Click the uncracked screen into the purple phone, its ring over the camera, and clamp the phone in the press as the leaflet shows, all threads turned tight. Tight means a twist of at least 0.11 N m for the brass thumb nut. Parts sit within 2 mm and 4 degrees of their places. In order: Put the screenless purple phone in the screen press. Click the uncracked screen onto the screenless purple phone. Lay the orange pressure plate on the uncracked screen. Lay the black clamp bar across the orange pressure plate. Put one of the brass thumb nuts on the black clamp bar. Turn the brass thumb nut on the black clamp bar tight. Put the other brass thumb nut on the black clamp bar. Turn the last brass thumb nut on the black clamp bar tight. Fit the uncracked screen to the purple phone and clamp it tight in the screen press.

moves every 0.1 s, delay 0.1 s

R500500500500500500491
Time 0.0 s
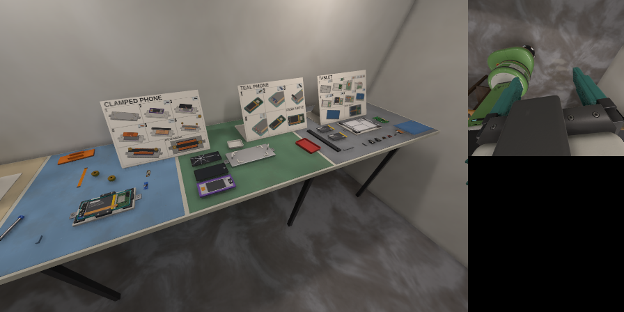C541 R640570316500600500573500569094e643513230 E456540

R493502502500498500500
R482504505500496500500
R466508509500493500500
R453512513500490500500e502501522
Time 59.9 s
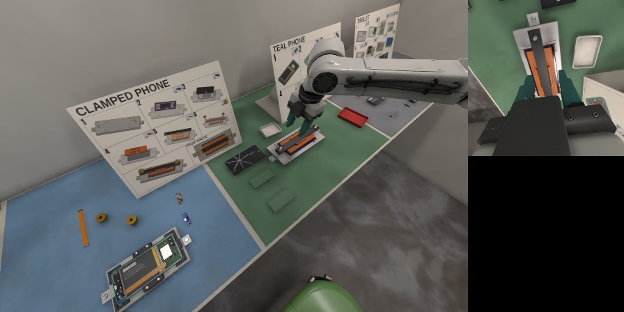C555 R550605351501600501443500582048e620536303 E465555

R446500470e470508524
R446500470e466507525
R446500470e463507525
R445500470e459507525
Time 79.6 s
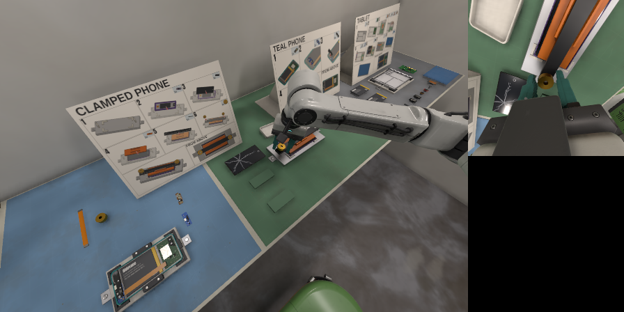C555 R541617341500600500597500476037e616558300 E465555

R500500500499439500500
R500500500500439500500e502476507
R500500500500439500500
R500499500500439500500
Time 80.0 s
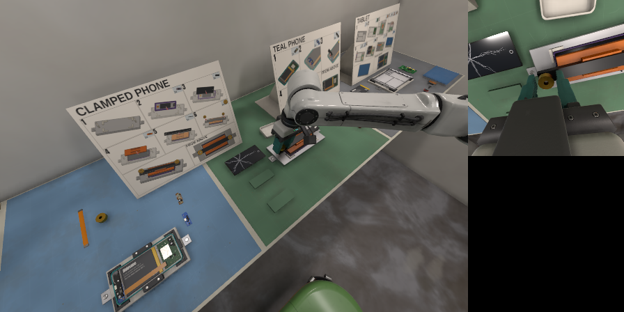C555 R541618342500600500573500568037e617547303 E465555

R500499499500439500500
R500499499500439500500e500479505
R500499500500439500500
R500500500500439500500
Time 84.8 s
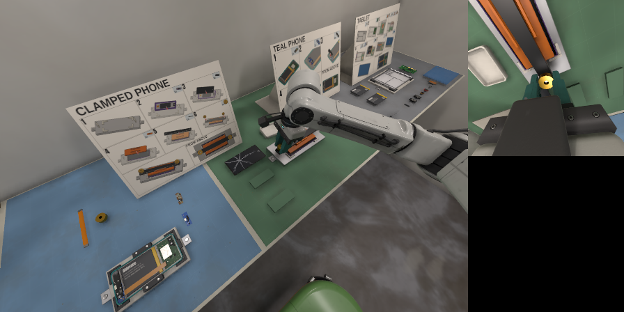C555 R541618341500600500533500406025e613569296 E465555

R501500500500500500512
hold
hold
hold
hold
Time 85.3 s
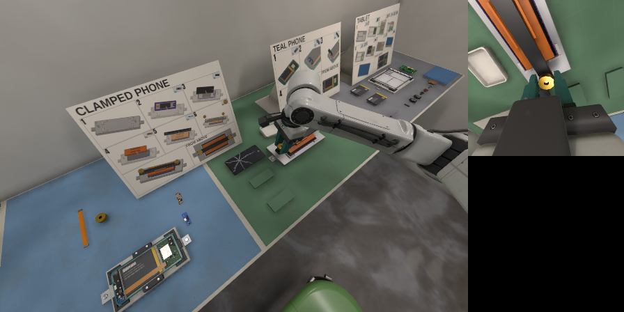C555 R541618342500600500532500405034e613569296 E465555

hold
R499499499500486500500e503491503
R499499499500463500500
R500499500500446500500e507476508
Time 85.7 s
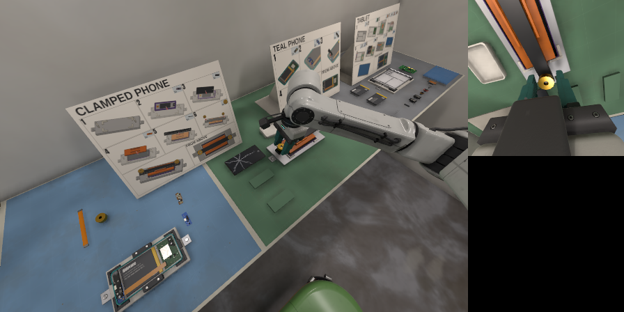C555 R541618341500600500546500411037e614568296 E465555

R500500500500440500500
R500500500500439500500e506475508
R500500500500439500500
R500499500500439500500
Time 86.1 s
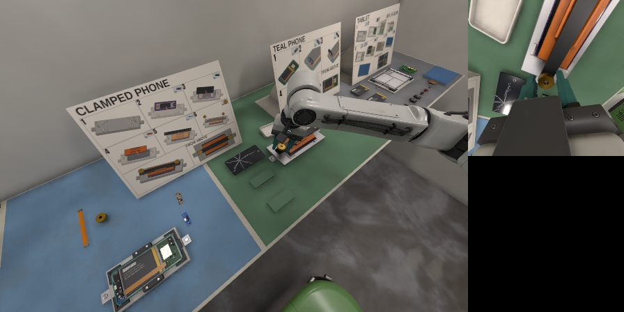C555 R541618342500600500599500487037e617556301 E465555

R500499500500439500500e503477506
R500499500500439500500
R500500499500439500500
R500500499500439500500e500479506
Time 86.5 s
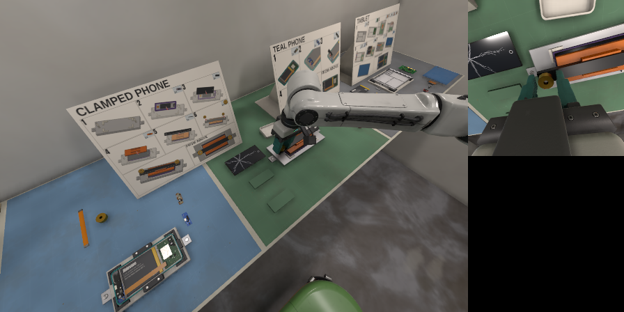C555 R541618341500600500573500568037e617547303 E465555

R500499500500438500500
R500499501500438500500
R500500500500439500500
R500499500500439500500e497480506
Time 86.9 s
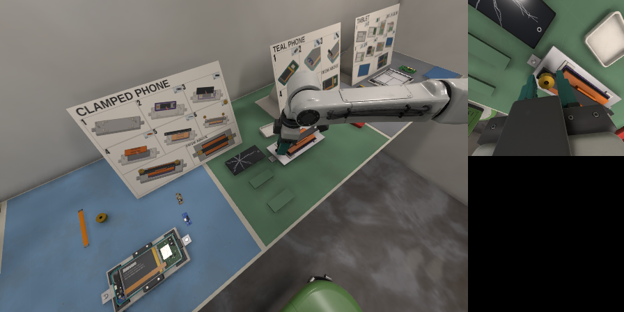C555 R541618341500600500504500600037e617541305 E465555

R500499500500439500500
R500499500500439500500
R501500499500439500500e497482504
R500500499500439500500
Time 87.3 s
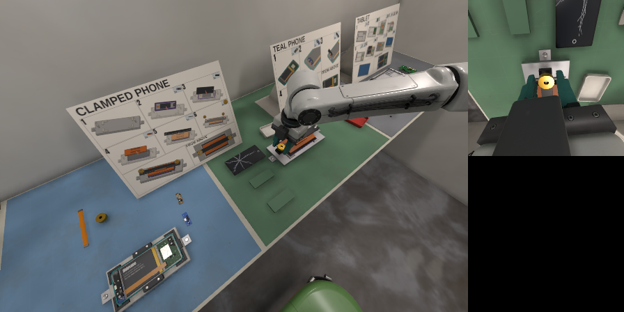C555 R541618342500600500426500567037e616533307 E465555

R500499500500439500500
R500500500500439500500
R500499500500439500500e495484504
R500499500500439500500
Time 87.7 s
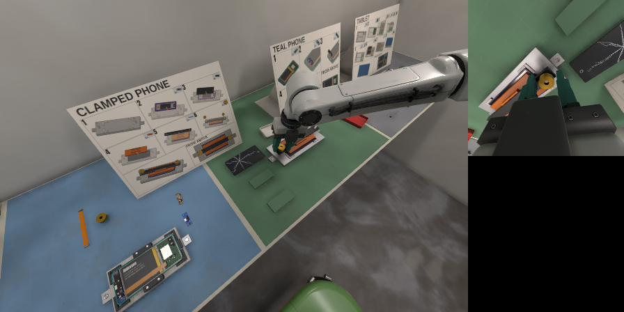C555 R541618341500600500401500485037e614527309 E465555

R500499500500439500500e494483504
R500499500500452500463
R500500500500476500500
hold
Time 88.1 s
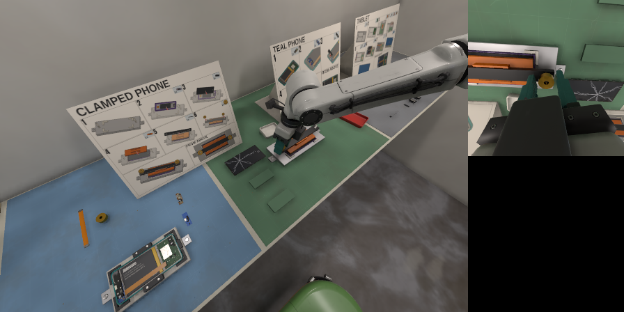C555 R541618342501600500439500421037e611520311 E465555

hold
R500500500500500501500
hold
R500500500500500500500
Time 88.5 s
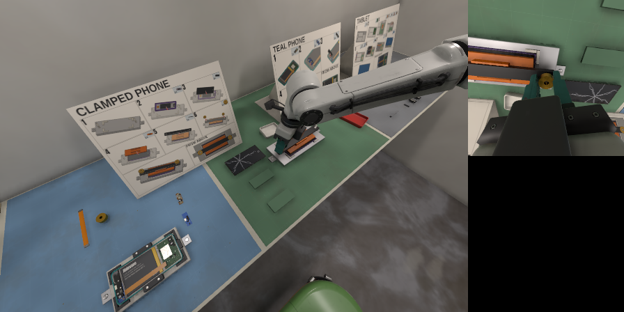C555 R541618342500600500439500421027e612520311 E465555

hold
R500500500500513500500
R500500500500537500500
R500500500500554500500e505511497
R500500500500560500500
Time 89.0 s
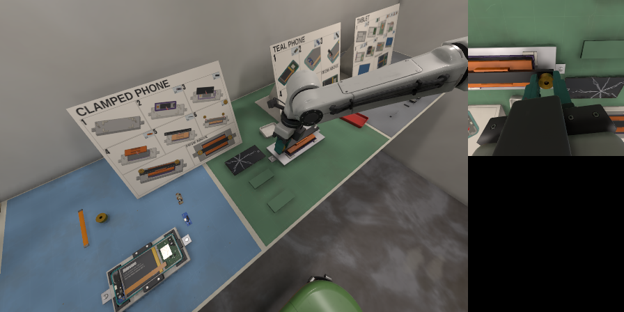C555 R541618342500600500416500446027e613523310 E465555

R500500500500561500500
R500500500500561500500
R500500500500561500500e506515495
R500500500500561500500
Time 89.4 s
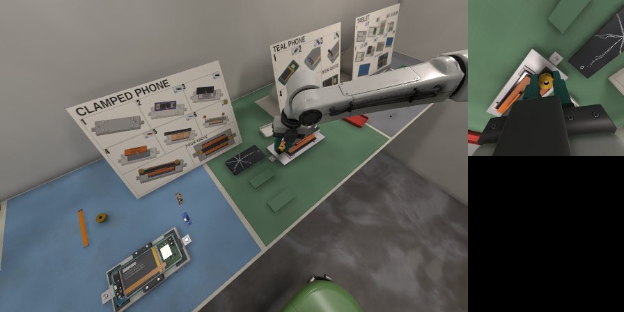C555 R541618341500600500402500519027e615528309 E465555

R500500500500561500500
R501500500500561500500e504516495
R501500500500561500500
R501500500500561500500
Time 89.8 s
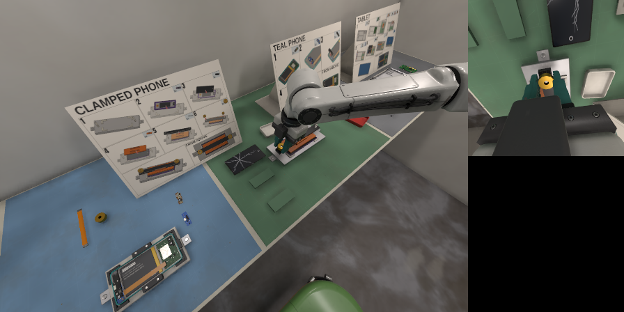C555 R541617342500600500452500588027e616534307 E465555

R501500500500562500500e503518494
R501500500500562500500
R501500499500561500500
R501500499500561500500e501520494
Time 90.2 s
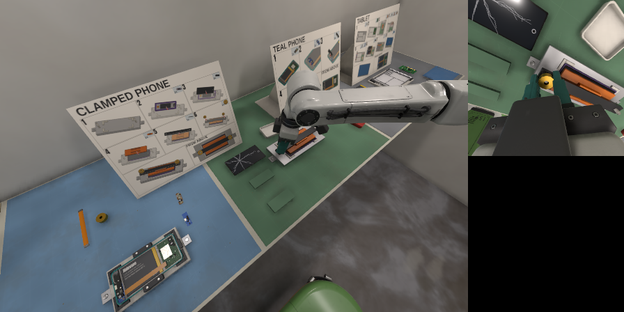C555 R541618342500600500538500593027e617543304 E465555

R501500499500561500500
R501500499500561500500
R501500499500561500500e499520493
R501500499500561500500
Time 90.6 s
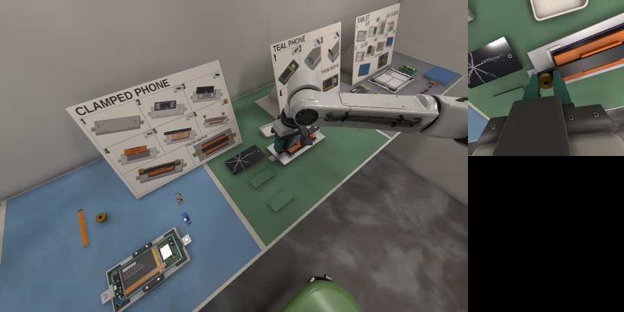C555 R541618342500600500595500530026e617552302 E465555

R501500499499561500500
R500500499500561501500e496523492
R500500499500561501500
R501500500500561500500e494524491
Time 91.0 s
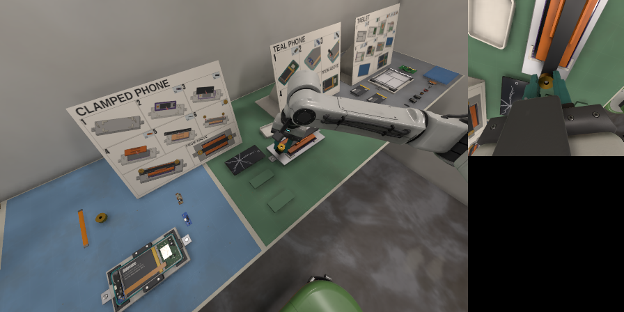C555 R541618342500600500578500437026e615563298 E465555

R501500500500548500500
R501500500500525500500
hold
hold
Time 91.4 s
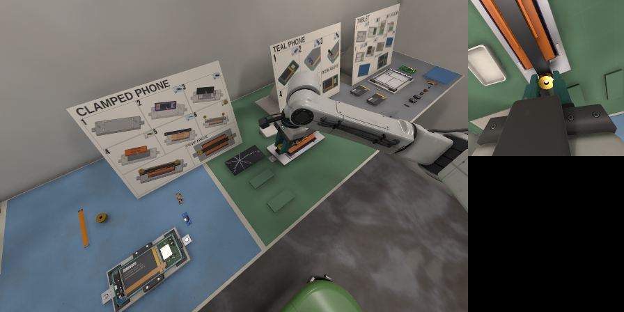C555 R541618342500600500534500406026e614569296 E465555

hold
R500500500500500500511
hold
hold
hold
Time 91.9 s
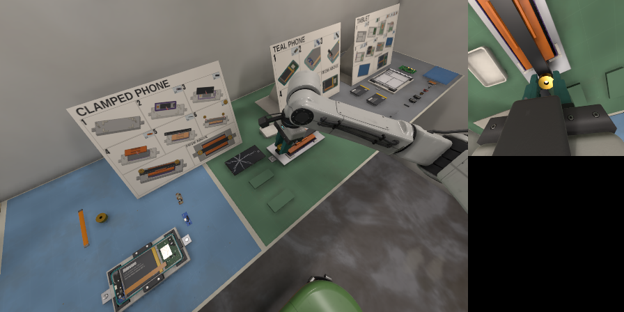C555 R541618342500600500532500405029e614569296 E465555

hold
hold
R500500499500487500500
R500500499500465500500e506483506
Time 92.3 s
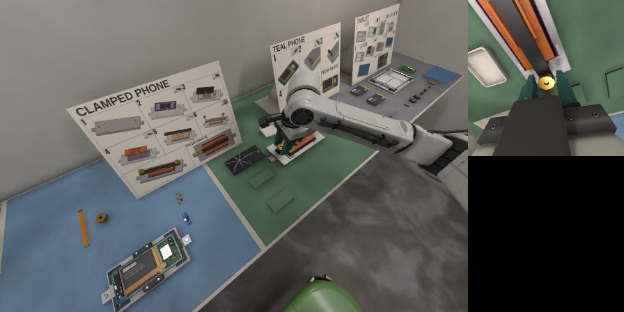C555 R541618342500600500534500406037e614569296 E465555

R500499500500448500500
R500499500500442500500
R500499500500442500500e505476508
R500499500500442500500
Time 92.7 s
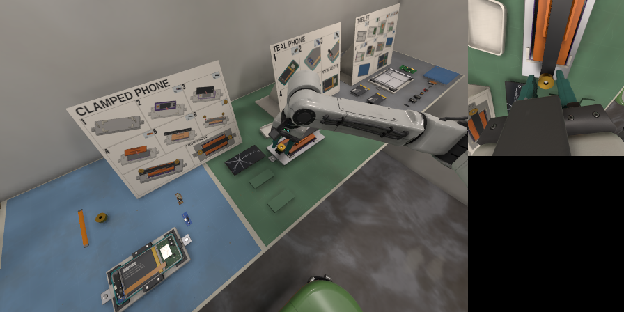C555 R541618341500600500588500453037e616561299 E465555

R500499500500442500500e504476507
R500500499500442500500
R500500500500442500500
R500500500500442500500e500479507
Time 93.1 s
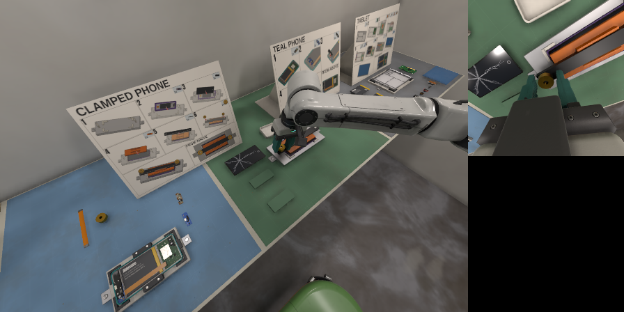C555 R541618341500600500594500534037e617552302 E465555

R500499500500442500500
R500499500500442500500
R500500500500442500500
R500500500500442500500e498480506
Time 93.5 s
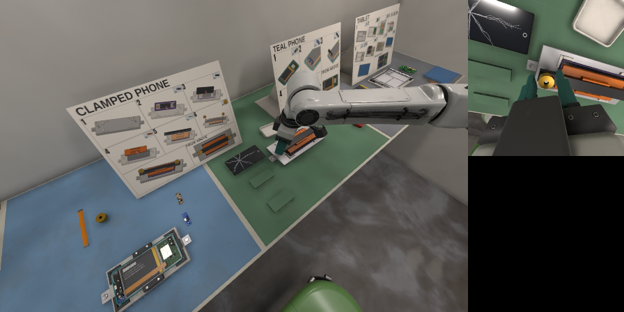C555 R541618342500600500538500593037e617544304 E465555

R500499499500442500500
R500499500500442500500
R500500500500442500500
R500499500500442500500e496483505
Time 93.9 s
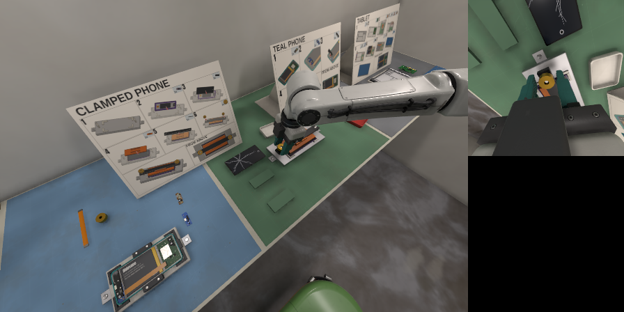C555 R541618342500600500457500590037e616536307 E465555

R501499500500442500500
R500500500500441500500e495482505
R500500500500454500463
R500499500500477500500
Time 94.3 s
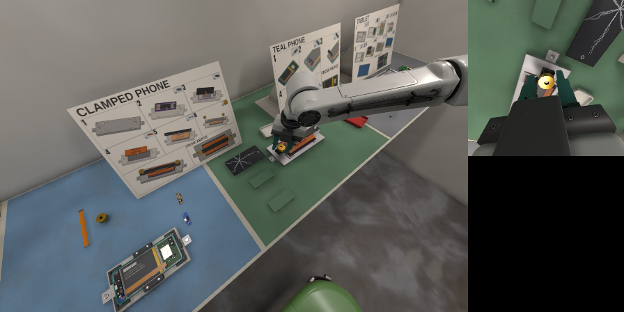C555 R541619341500600500404500529037e615530308 E465555

hold
hold
R500500499500500500500
hold
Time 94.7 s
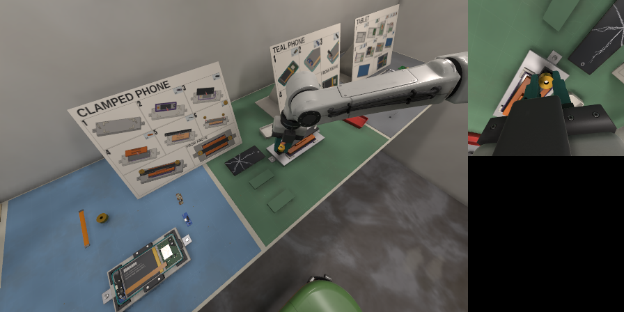C555 R541619342500600500402500518025e614528309 E465555

hold
hold
R500500499500512500500
R500500499500534500500
R500500499500551500500e503513497
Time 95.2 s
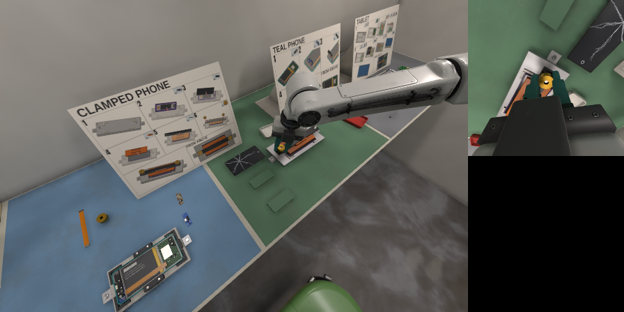C555 R541619342500600500404500530025e614529309 E465555

R500500499500557500500
R500500499500558500500
R500500499500558500500
R500500499500558500500e503516495
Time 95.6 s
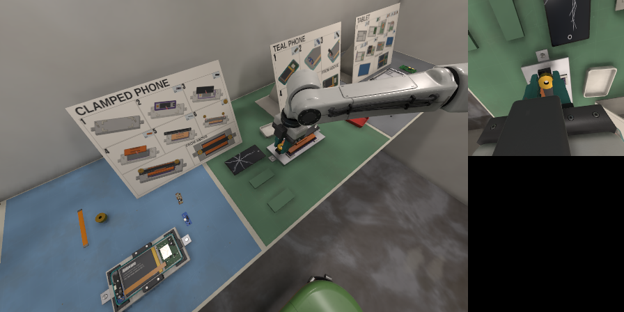C555 R541618342500600500465500593025e616536307 E465555

R500500500500558500500
R500500500500558500500
R500500500500558500500e503518494
R500500500500557500500
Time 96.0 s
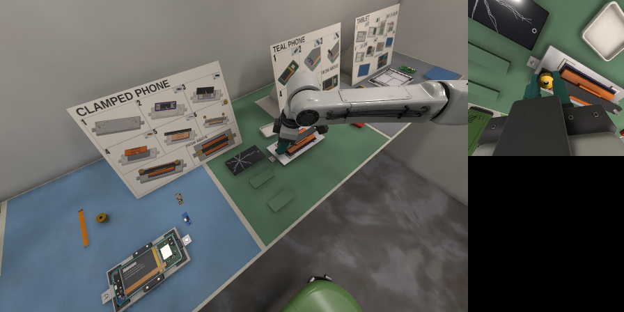C555 R541618342500600500536500593025e617542305 E465555

R500500500500557500500
R500500500500557500500e500519494
R500500500500557500500
R500500500500557500500
